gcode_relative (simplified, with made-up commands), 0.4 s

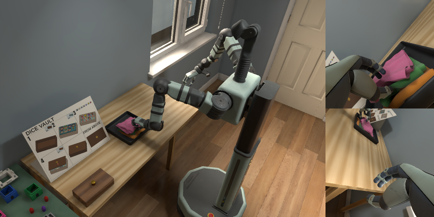R 470 -243 127, 8 14 -99, 58 80 16, 27, tips 13 20 104, 20 59 105, 5 59 105, -8 34 55. L 515 305 62, 45 0 -89, -89 1 -45, 27, tips 13 -19 105, 20 -59 105, 5 -59 105, -9 -34 55. Base. Camera -263 1276 1194, 41 -67 -62, -82 -57 8

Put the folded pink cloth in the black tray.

T1 G91 G1 X0.1 Y0.3 Z0.0 A0.0 B0.0 C0.0 S27.1
T2 G91 G1 X-10.2 Y0.0 Z15.1 A0.2 B1.1 C0.5 S27.0
